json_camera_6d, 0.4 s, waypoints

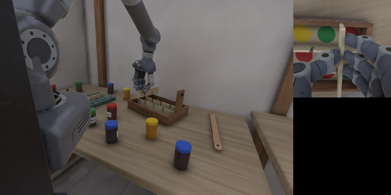R -21 -49 830, -14 93 35, -73 -34 60, 0, tips 0 -13 176, 30 10 178, 0 10 178, -30 10 178. Base. Camera 364, 5 -94 -33
{"arm": {"position": [-0.021, -0.049, 0.830], "rotation": [-0.669, 0.167, -0.724, -0.729, -0.336, 0.597], "gripper": 0.000, "thumb": [0.000, -0.013, 0.176], "index": [0.030, 0.010, 0.178], "middle": [0.000, 0.010, 0.178], "ring": [-0.030, 0.010, 0.178]}, "base": [0.000, 0.000, 0.000]}

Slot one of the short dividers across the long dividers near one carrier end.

{"arm": {"position": [-0.014, -0.033, 0.845], "rotation": [-0.671, 0.176, -0.720, -0.728, -0.338, 0.596], "gripper": 0.000, "thumb": [0.000, 0.011, 0.163], "index": [0.030, -0.003, 0.173], "middle": [0.000, -0.003, 0.173], "ring": [-0.030, -0.003, 0.172]}, "base": [0.000, 0.000, 0.000]}
